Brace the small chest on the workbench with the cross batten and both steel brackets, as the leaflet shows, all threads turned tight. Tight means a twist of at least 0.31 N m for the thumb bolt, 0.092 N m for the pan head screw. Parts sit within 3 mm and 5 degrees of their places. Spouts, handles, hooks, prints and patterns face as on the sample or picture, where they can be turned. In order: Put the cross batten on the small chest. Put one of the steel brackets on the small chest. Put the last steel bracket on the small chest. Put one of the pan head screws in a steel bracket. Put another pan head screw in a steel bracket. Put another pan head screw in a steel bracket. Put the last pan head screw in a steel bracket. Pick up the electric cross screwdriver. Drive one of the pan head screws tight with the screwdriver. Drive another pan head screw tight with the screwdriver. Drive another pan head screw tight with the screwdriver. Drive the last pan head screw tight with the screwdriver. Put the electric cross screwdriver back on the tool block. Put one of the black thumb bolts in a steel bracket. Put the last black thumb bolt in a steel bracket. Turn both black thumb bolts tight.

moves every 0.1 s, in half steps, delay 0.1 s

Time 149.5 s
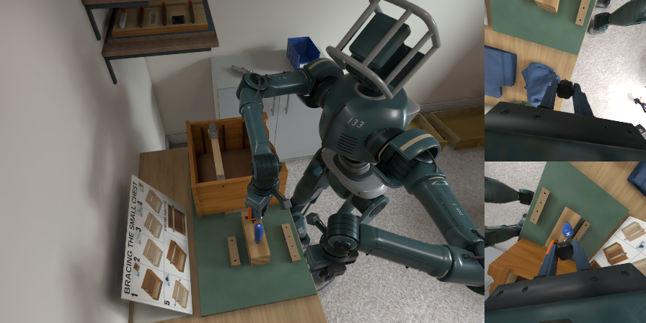C548 R513697372500600499440500420028e507635446 L550692324500600501598500522029e623648308

R498500504 B503481463
B503474452
B503470443
B503467437
B503465433
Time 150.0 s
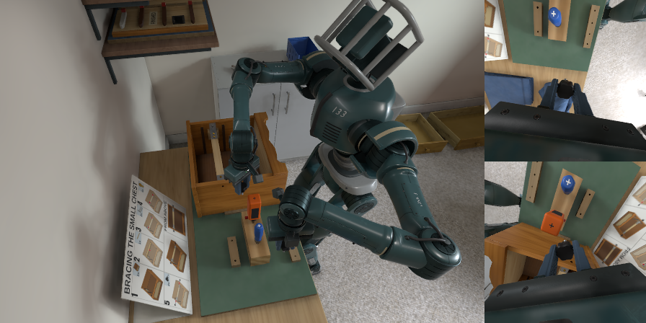C548 R497697398500600499427500431028e503635470 L525692345500600501600500505029e598648316

B503464431
B503465432
B503467435
B503470442
B503474451
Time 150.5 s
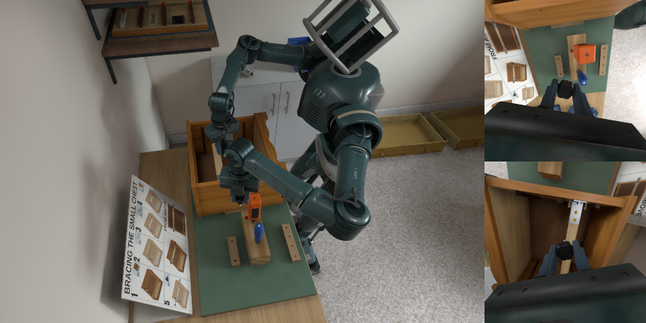C548 R481697442500600499413500451028e505635510 L496692384500600501598500481029e559648338

B503480461
B502486473
B501493486
hold
hold
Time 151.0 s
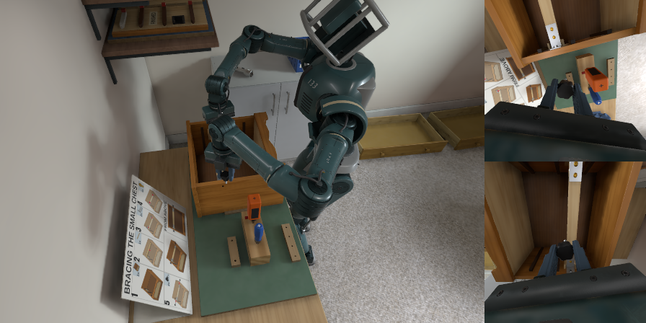C548 R478697463500600499408500461028e509635531 L486692403500600500596500470029e541648353

hold
hold
R500500502500502500500 L500500502500498500500
R504502499496508499500 L499500510506492501500
R506506497492520497500 L495500520514482502500
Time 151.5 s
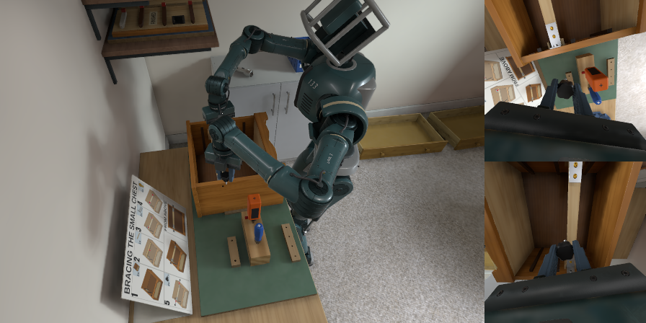C548 R478697462500600499408500462028e509635530 L486692402500600501596500472029e541648353

R513510496485540494500 L491500539526462501500
R517514494477558491500 L489500555538446499500
R521518493472572484500 L488502565547434494500
R521518493469580478500 L486502565554428489500
R521518497467584472500 L487504557557428481500
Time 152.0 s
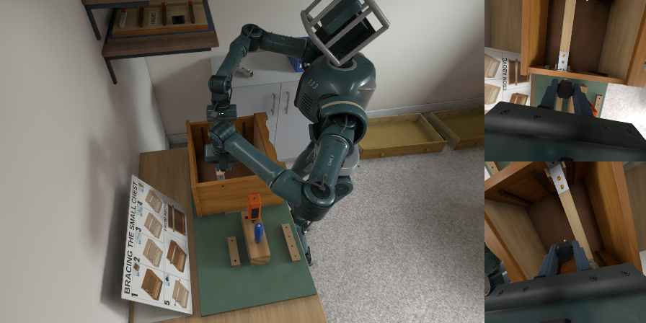C548 R482700460504598479400506507028e508637539 L483692415496595531599500516029e543650352

R518514500470584468500 L490504543560430475500
R515512506471580462500e508518564 L492508529561434467500
R511508509471578456500 L494512515561438461500
R506506517472574450500 L498516498562444455500
R503504523475572446500 L500518482563448452500
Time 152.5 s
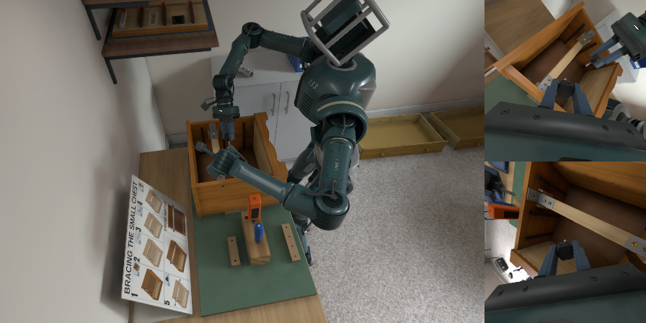C548 R486703461509585448438545564028e510643556 L481694424488569571567453557029e552655348

R498500528475568442500 L502520466563456446500
R494496533476564438500 L506522454564462442500
R487492543474560434500 L508526440564470440500
R484488550475556430500 L509530431564476438500
R479484558477552427500 L509542427562484439500
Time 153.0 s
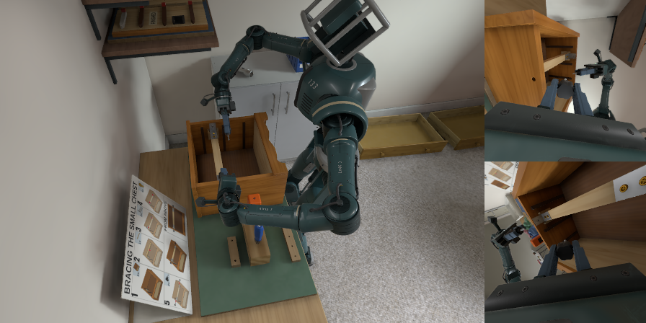C548 R484702471513564424515575565028e516653574 L482701411483528594509405530029e560657346

R474480563477546425500 L509554433555490447500
R469478567478542421500 L505564458537494464500e448530516
R467476572478538419500 L502564488518498482500
R464474578478532417500 L497544512
R459472584479526415500 L497528522
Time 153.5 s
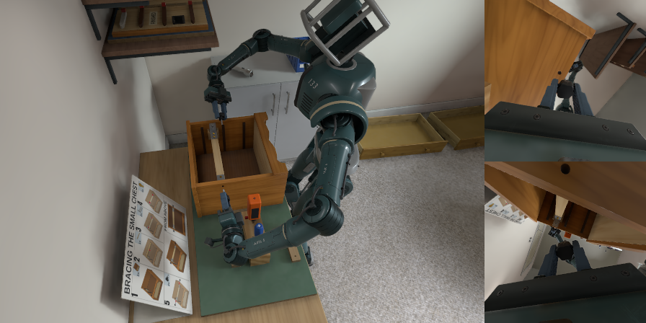C548 R476697489515536408583547531028e524662586 L484716400480501598474403495029e551664349

R457470587479520415500 L496510518
R457476587478516417500 L499504510
R460504578481510427500
R468538560485504440500 L500500502500500498500
R479574538491500459500
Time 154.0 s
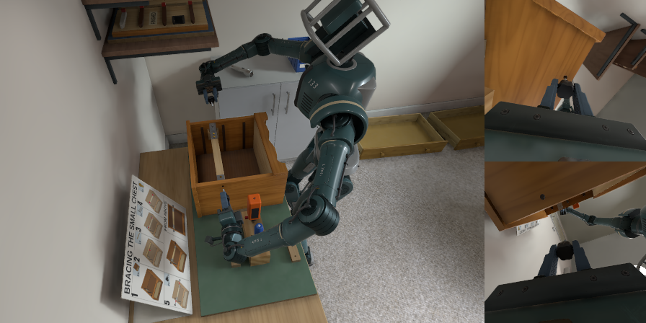C548 R465694511516506401597482515028e526668587 L483718403480501598474403496029e548666350

R488596519495500475500
R496594503498500488500
R501576494
R502548484
R503526480
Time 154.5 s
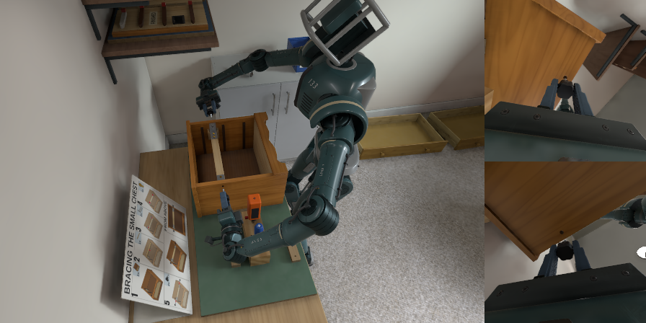C548 R463715514517499401593466516028e522681575 L483718403480501598474404495029e548666350

R502510484
R501504490
hold
hold
R500500500
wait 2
R501500494500502500496 L499500506500500498496
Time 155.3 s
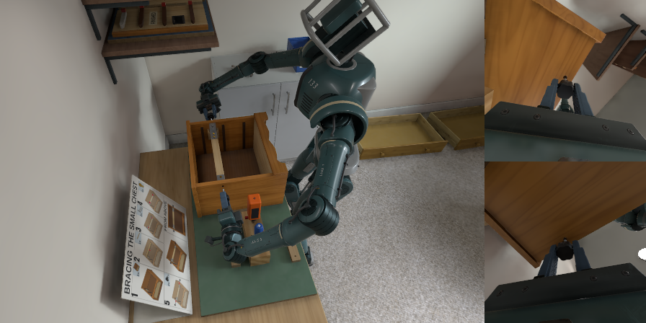C548 R463717511516500401593466516028e521683572 L483718403480501598474404495029e548666350

R504498486500502500509 L498500514500502498509
R504498482 L496500518
R502500482 L495500520
R502500482 L496500518
R504500482 L498500516
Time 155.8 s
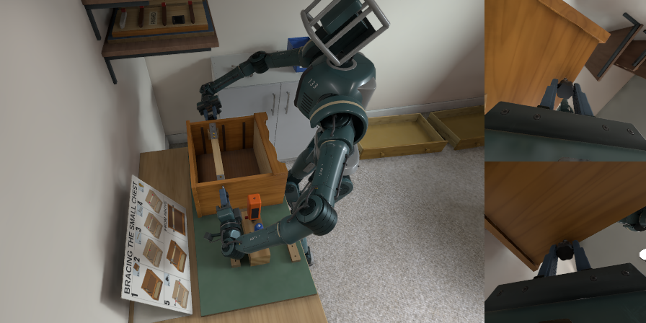C548 R464717507516500401593466515029e522683574 L482718407481501598473404496029e547666351

R503500488 L498500512
hold
L500500502
hold
L500500500
hold
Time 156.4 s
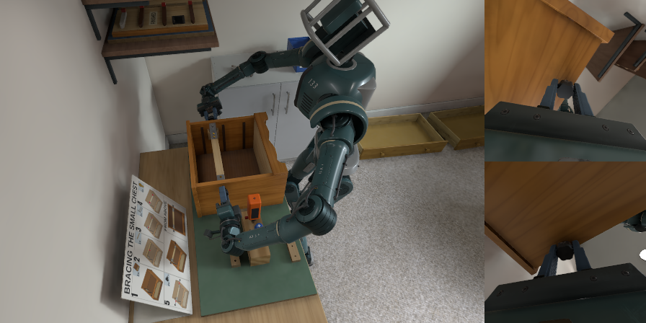C548 R465717505516500401593466515029e522683574 L482718409481501598473404496029e547666351

R498500498
hold
R500500498500498498500
R500500498 L499500504500498498500
R501500496
R501500496 L498500504
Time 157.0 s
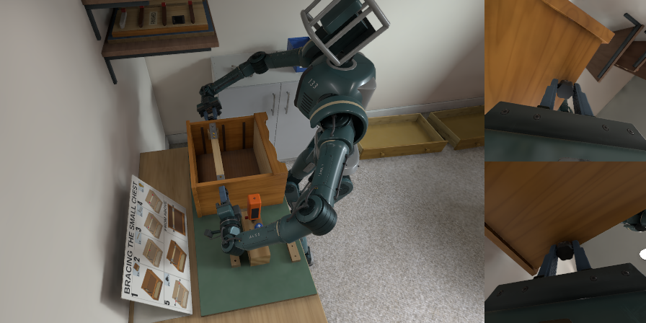C548 R464717505516500401592465515029e522683573 L482718410481501598472404495029e547666351

R501500496
R501500496 L499500504
R501500496
Re496494499 L499500504
R501500496
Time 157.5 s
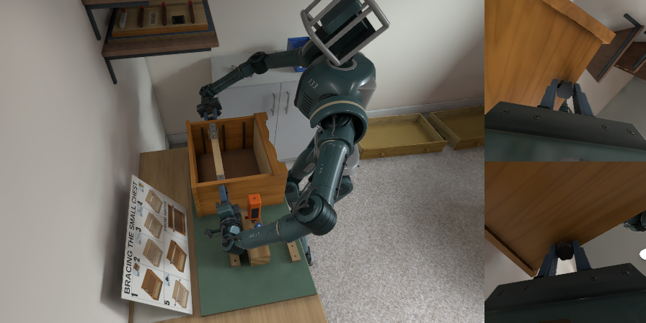C548 R465717504517500401592465516029e521684572 L482718410480501598472404495029e547666351

L500500502
R501500496
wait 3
L500500502
hold
L500500502500500498500
L499500504
hold
hold
L499500504500500498500
hold
hold
R501500496506500469500 L500500502496500514500
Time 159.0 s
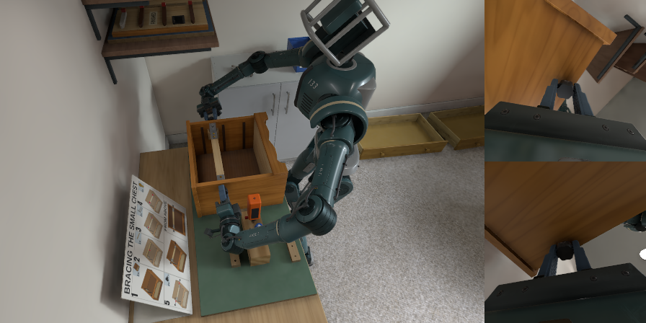C548 R465717504517500401592465516029e521683572 L482718411480501598470405495029e547667351

R500500498510500435500 L500500500494500530500
R500500498516500409500 L500500500493500539500
R500500498517500395500 L500500498492500545500
R502500498518500389500 L500500498490500549500
R502500498518500391500 L500502498490500547500
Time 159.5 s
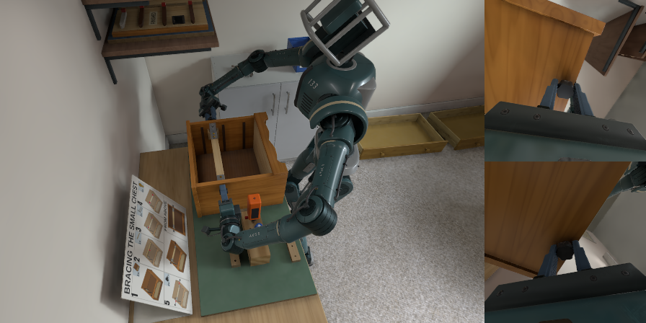C548 R465717504517500401557418510029e520681572 L482718411480501598496400500029e547667351

R502500498517500401500 L500502498493500541500
R502500498512500419500 L500502498493500535500
R502500500508500451500e492490497 L500502498495500522500
hold
hold
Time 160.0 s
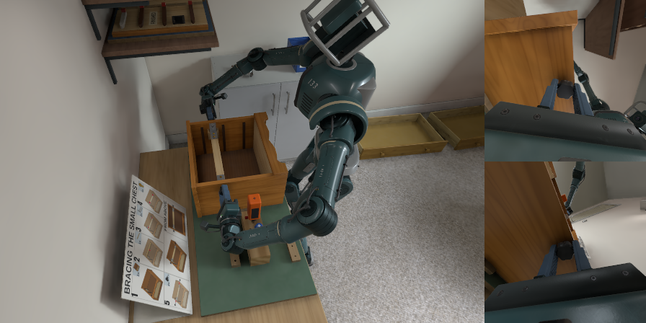C548 R465717504516500401483401497029e519678572 L482718411480500598530405506029e548668351

hold
R502500498500500500510 L502502498498500498510
hold
hold
R498500502
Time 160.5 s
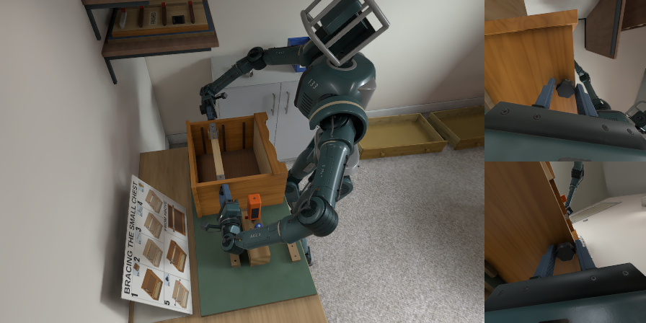C548 R465717503516500401481402497039e518677572 L482718410480501598529405507039e548668351

R498500502496500518500 L498500500501502494500
R500500500492500549500 L500500502502504484500
R500500498486500581500 L499500504503506474500e487496504
R501500496483500601500 L499498504506508467500
R501500496482500611500 L499498504507508463500
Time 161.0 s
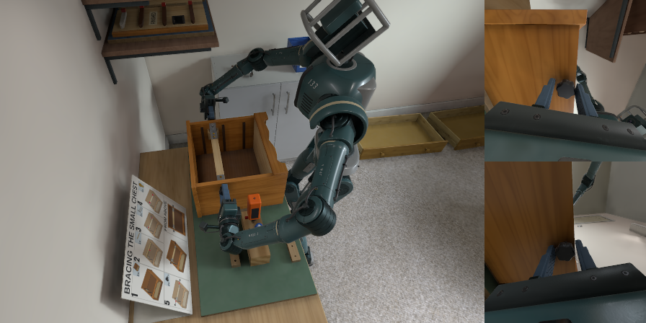C548 R465717503516500401523403504039e519679572 L482718411484502599517401504039e547667351

R500500498481500615500 L502502502507508461500
R502500498481500617500 L502500502507508463500
R500500498479500614500 L500498500507510463500
R500500500479500614500e504512499 L500498500509510463500
R500502500481500615500 L500500500509508463500
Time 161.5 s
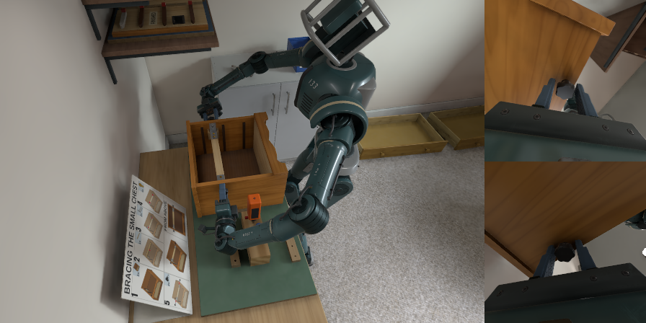C548 R465717503516499401595472516039e521683573 L482718411492499600482402498039e543669353

R500500500481500617500 L502500500509508463500
R500500500481500617500 L502500500511508463500
R500500500481500615500 L500498500511508463500
R500500500479500614500 L500498500511508463500e480506512
R500500500480500608500 L500498500510508465500
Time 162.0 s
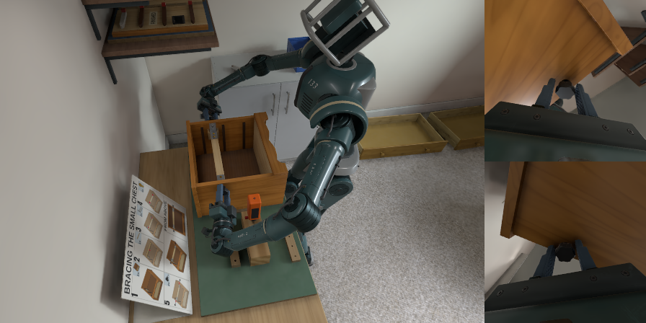C548 R465717503516500401570570512039e523687573 L482718411497491600449414491039e539671356

R500500500484500595500 L500500500510506471500
R500500500489500567500 L502500500506504481500
R500500500494500531500 L500500500503502490500
L500500500
R500500500500500500500
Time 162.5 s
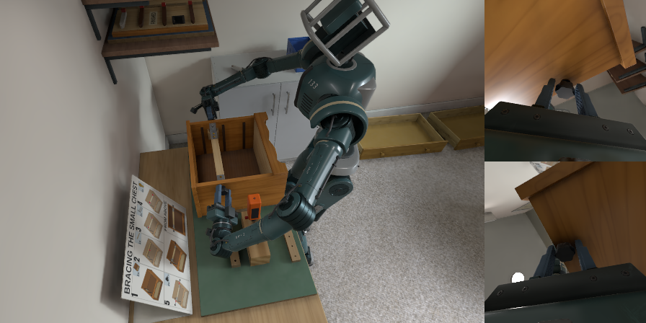C548 R465717503516500401518598503039e524690572 L482718411499485599434426488039e536673358

hold
hold
hold
R500500500500500500488 L500500500500500500488
hold
hold
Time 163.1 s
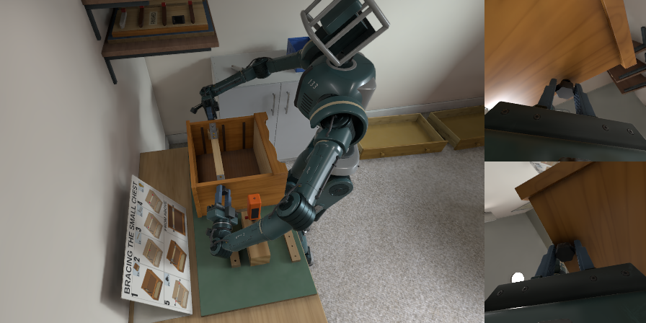C548 R465717503516500401518598503031e524690572 L482718411499485599434426488030e536673358

hold
R500500500501500494500 L500500500499500504500
R500500500506500467500e496490503 L500500500497500524500
R500500500510500435500 L500502500492500547500
R500500500516500409500 L500502500487500569500
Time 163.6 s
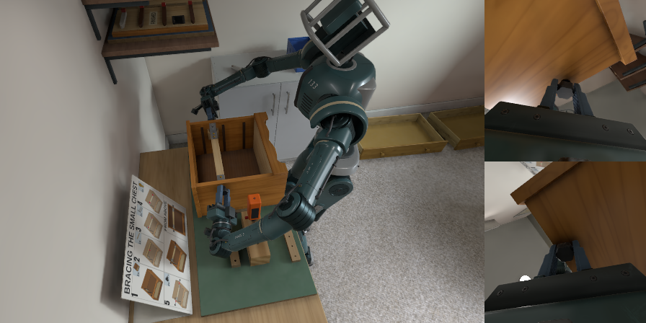C548 R465717503516500401533594506029e524689572 L482718411501487599442419490029e536673358

R500500502518500393500 L500502500486500581500
R500500502518500387500 L500504500485500585500e511484491
R500500502519500385500 L500504500485500585500
R500500502519500385500 L500504500485500585500
R500500502519502385500 L500504500483500585500
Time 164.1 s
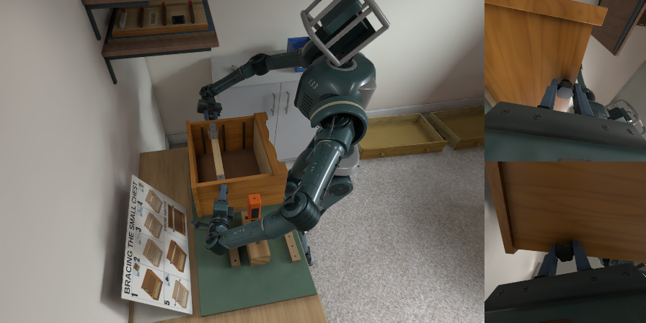C548 R465717503517500401596524516029e522686573 L482718411505504600512401503029e538670356

R500500502519502385500e494482503 L500504500483500585500
R500500502519500385500 L500504500483500585500
R500500502519500383500 L498504500483500585500
R500500502519502383500 L498504500483500585500
R500500502519502385500 L498504498483500585500
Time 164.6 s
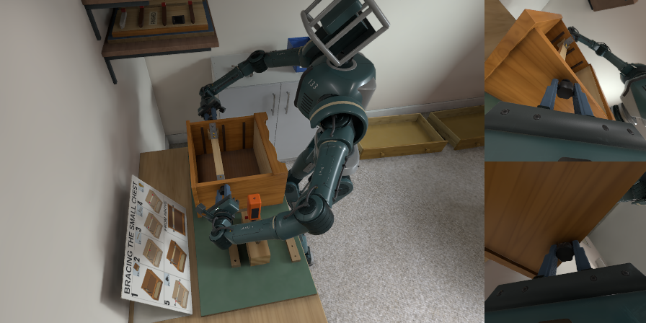C548 R465717503517501401568427511029e520682572 L482718411496520598578439516029e546666351

R502500502518500387500 L498502498483500583500
R502500502515500399500e491484495 L498502498486498575500
R502500502513502417500 L498502498488498561500
R502500502508500451500 L498502498491500535500
L498502498496500514500
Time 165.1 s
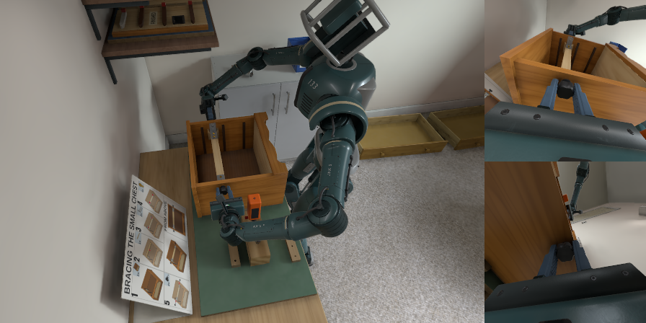C548 R465717503516500401487401497029e518678572 L482719411481524595598501520029e553664348

hold
R502500502498500500500 L500502498
hold
R502500502500500502510 L500502498500498498510
R502500502500500502500
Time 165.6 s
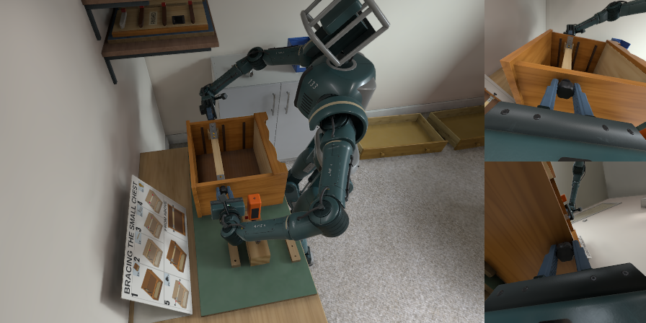C548 R465717503516500401483401497030e518677571 L482719411480524595598504519031e554664348

L500500500500500498500
hold
R498500500497500506500 L500500502501500494500
R500500500494500530500 L500498502506500470500e483498504
R500500500491500555500 L502498500511500443500
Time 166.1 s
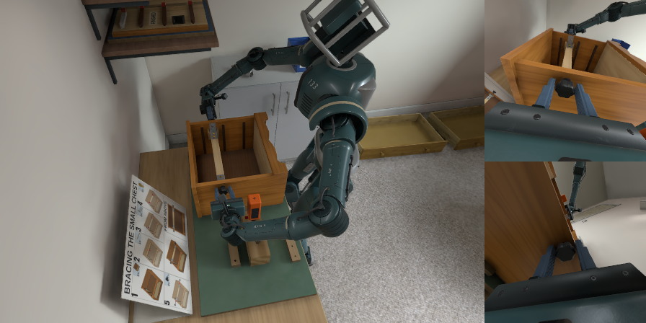C548 R465717503516500401487401498039e518678572 L482719411481525595598500520039e554664348

R500500500486500579500 L500498500516500421500
R500500500484500595500 L504502501518500406500
R500500500483500601500 L502498500519500400500
R500500500483500601500 L502498500519500400500
R500502500483500601500 L502498502519500400500e463514520
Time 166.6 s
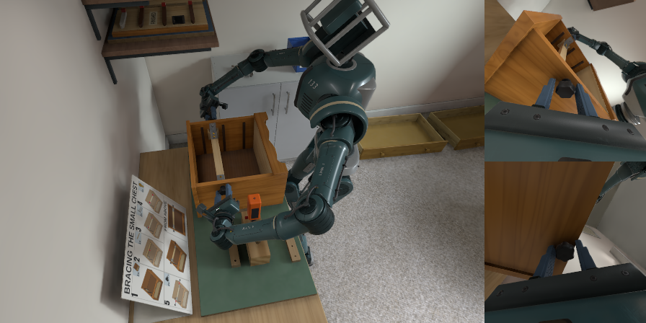C548 R465717503516500401561421510039e520681573 L482718411498517598568428514039e546666351

R500500500483500603500 L502498500519500400500
R500500500483500603500 L500496500519500400500
R500500500483500601500 L500498500519500398500
R500500500483500601500 L500498500519500398500e478512515
R500500500483500601500e504506501 L500498500519500400500
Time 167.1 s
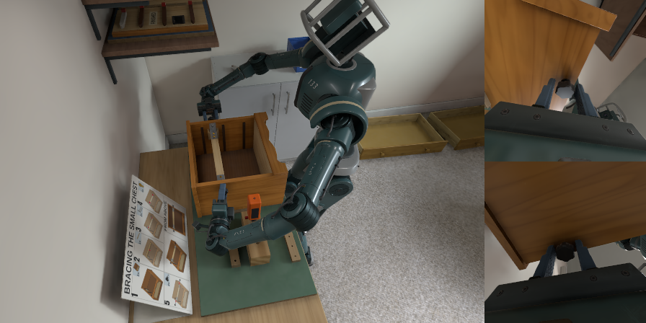C548 R465717503516500401599503516039e522685573 L482718411504497600484401497039e538671356

R500500500483500601500 L498496500519500402500
R500500500483500601500 L498498502519500400500
R500500498483500603500 L498500500519500400500
R500500498483500601500 L498498500519500402500
R500500500485500589500 L498498498515500411500
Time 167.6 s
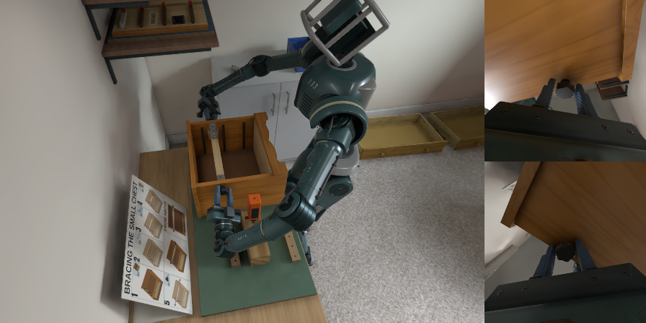C548 R465717503516500401556582509039e523687573 L482717411492479597413454483039e536673358

R502500500487500573500 L498500500513500427500
R500500500492500543500 L498500500510500457500e502492496
R500500500
hold
hold
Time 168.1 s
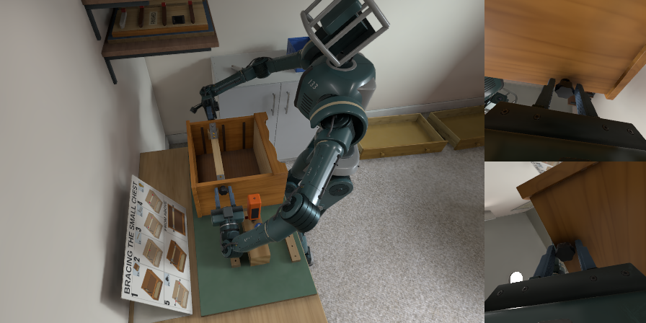C548 R465717503516500401516599503039e524690572 L481717411482476595402497480039e538672356

R500500500500500500488 L502500500500500500488
hold
hold
hold
R500500500501500496500 L500500500498500504500
R500500500503500474500 L500500500495500526500
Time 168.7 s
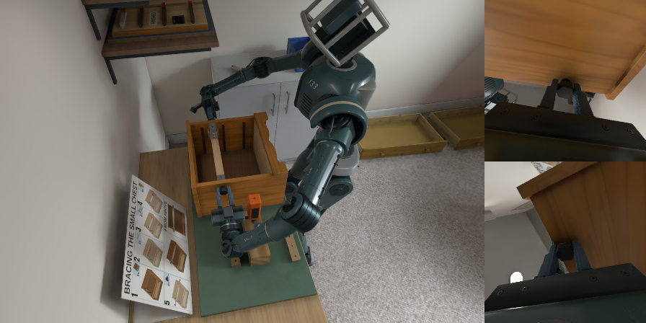C548 R465717503516500401516599503029e524690572 L482717411482476595402497480029e538672356

R500500500509500449500 L502502500489500551500
R500500500511500427500 L502502500485502573500
R500500500515500415500e492484501 L502502500483500585500
R500500500516500409500 L502502500483500589500
R500500500514500407500 L502502500482500591500
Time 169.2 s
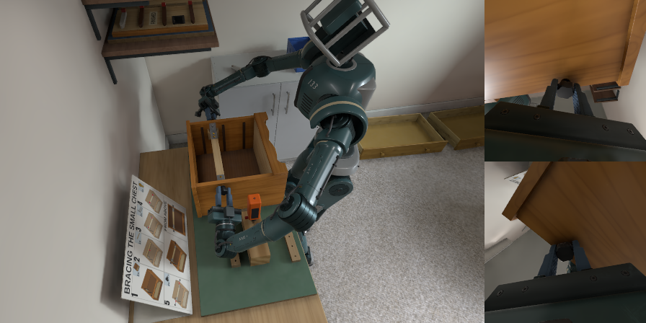C548 R465717503516500401560579510029e523688573 L482717411493480598415450484029e536673357

R500500500514500407500 L502504500482500591500
R500500500516500409500 L502504500482500591500e499486496
R500500500516500409500 L502504500482500591500
R500500502514500407500 L502504500482500591500
R500500500514502407500 L500504500482500592500
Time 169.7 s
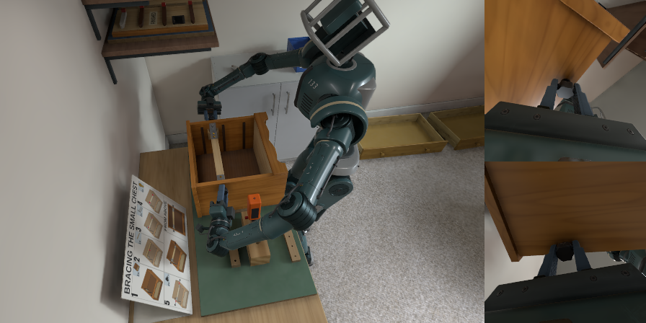C548 R465717503517500401598507517029e522685573 L482718411505496600480402497029e536671357

R500500500516502409500e494484503 L500504500482500592500
R500500500516500409500 L500504498482500591500
R500500500516500407500 L498504498480500590500
R500500500514500407500 L498504498480500590500
R500500500514500409500 L498504498482500591500
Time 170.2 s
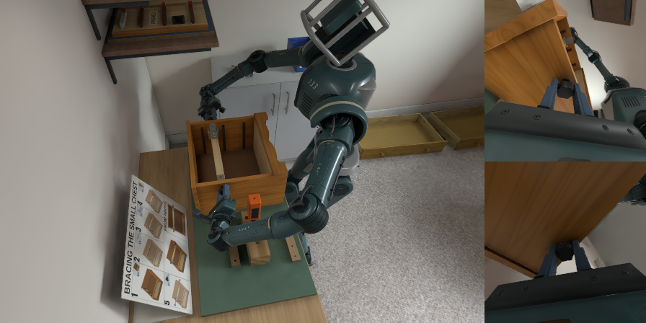C548 R465717503517500401570430512029e520681573 L482718411500515599559420512029e543667352

R500500500516500409500 L498504498482500591500
R500500500516500409500 L498502498483500589500
R500500502512500419500 L498502498484500579500
R500500502510500435500e496488498 L498502498488500565500
R500500502507500461500 L498502498491500539500
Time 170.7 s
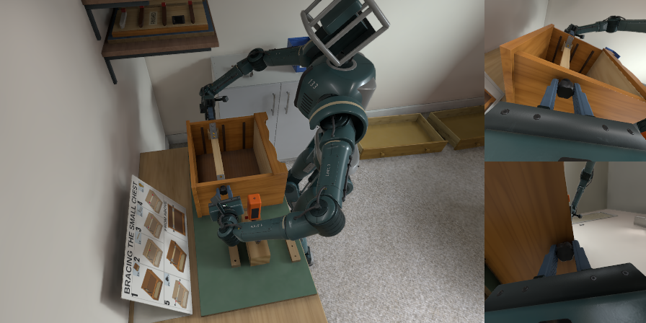C548 R465717503517500401498400500029e519679572 L482719411484524596597489519029e553664349

hold
hold
hold
R500500502498500500510 L500502498500500498510
hold
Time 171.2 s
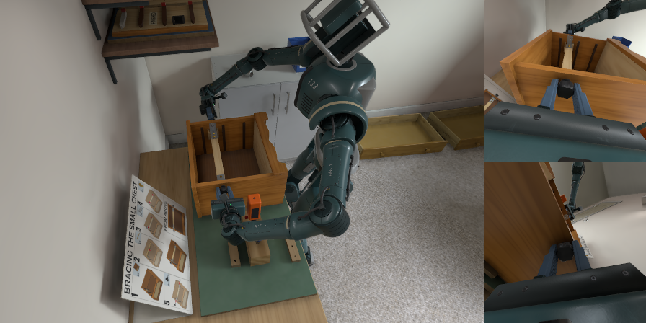C548 R465717503517500401480402496029e518678572 L482719411480525595598507519029e554664348

R500500500
hold
R502500498498500516500 L500498502502500484500
R500500500492500543500 L500498502508500457500e479498505
R500500500489500571500 L502500500513500431500
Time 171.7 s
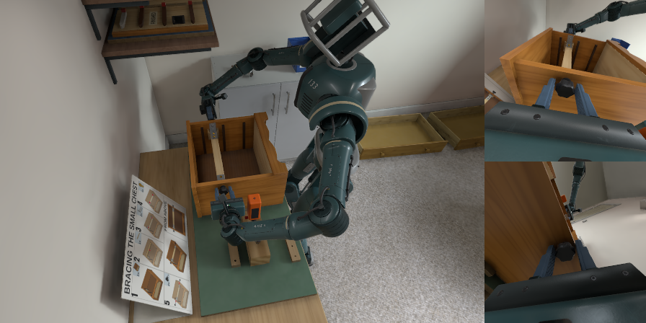C548 R465717503517500401488401498039e519678572 L482719411482525595598498519039e554664348

R500502500485500589500 L500500500517498413500
R500500500484500597500 L504500501519498402500
R500500500483502601500 L502498500519500400500
R500500500483502603500 L502498500519500400500
R500500500483500601500e504508501 L502498502519500400500
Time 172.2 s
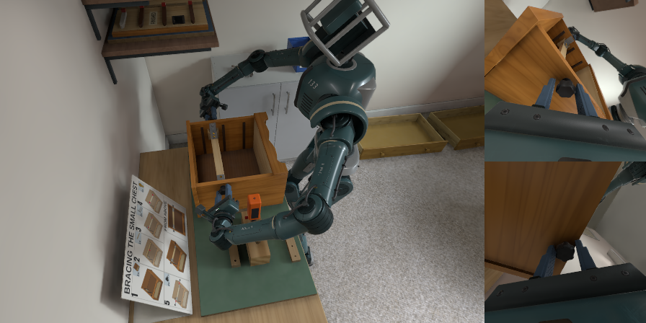C548 R465717503516500401565425511039e520681573 L482719411499517599564425513039e545666352

R500500500483500601500 L502498502519500398500
R500500500483500601500 L500496500517500397500e469512518
R500502500483500603500 L500496500517500399500
R500500500483500603500 L498496500519498400500
R500498500483500601500 L500500500519498400500
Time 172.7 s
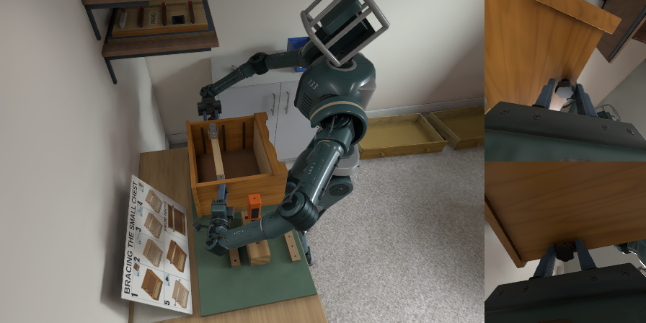C548 R465717503516500401598509516039e522685573 L482718411505496600478402497039e537670356

R500500500483500601500 L500498500519500400500
R500500500483500601500 L498498500519500400500e496502503
R500502500483500601500 L498498500519500400500
R500500500484500595500 L498498500516500405500
R500500500485500583500e502504498 L498500500515500417500
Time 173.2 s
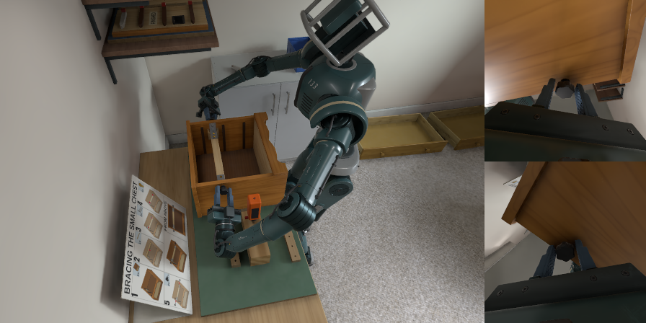C548 R465717503516500401552585508039e524688572 L482717411491479597410460483039e536673358

R500500500490500559500 L498500500512500441500
R500500500496500530500 L498500500506500472500
R500500500
hold
hold
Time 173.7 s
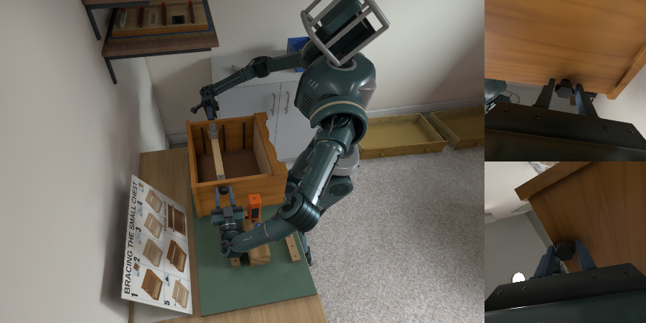C548 R465717503516500401519598503039e524689572 L482717411483477596402494481039e538672356

hold
R500500500500500500488 L500500500500500500488
hold
hold
hold
R500500500501500494500 L500500500499500504500
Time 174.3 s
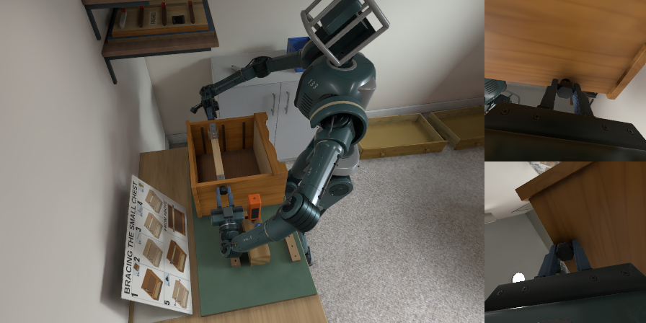C548 R465717503516500401519598503029e524689572 L482717411483477596402494481029e538672356

R500500500503500474500 L502500500495500526500
R500500500509500449500 L502500500489500551500
R500500500511500429500 L502500500487500571500
R500500500513502417500 L502500500483500583500
R500500500513502411500 L502502500483500589500e491496505
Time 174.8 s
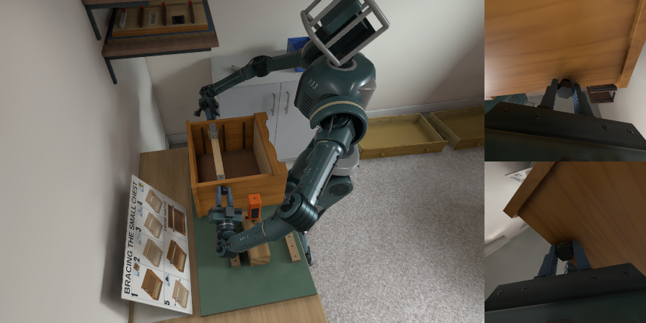C548 R465717503517500401556582509029e523688572 L482717411492479598412455483029e537673357

R500500500514500409500 L502502500482500591500
R500500500514500409500 L502504500482500591500
R500500500514500409500 L502502500483500589500
R500500500514500409500 L500504500483502589500
R500500500514500409500 L500504500482502591500e511482489
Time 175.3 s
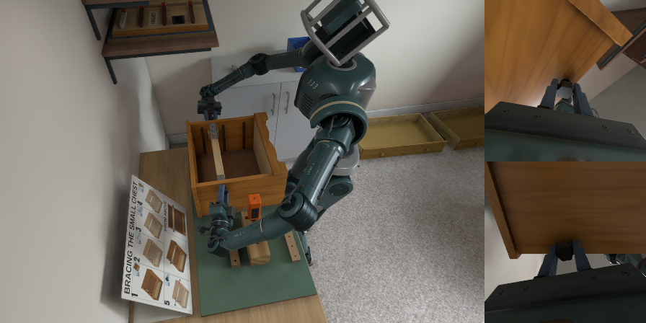C548 R465717503517500401598514516029e522685573 L482718411504494600473404496029e537672357

R500500500514502409500e494484503 L500504500482500591500
R500500500514500409500 L500504500483500589500
R500500500513500411500 L500504500483500589500
R500500500515500411500 L500504498483500589500
R500500500516500409500 L498504498483500589500
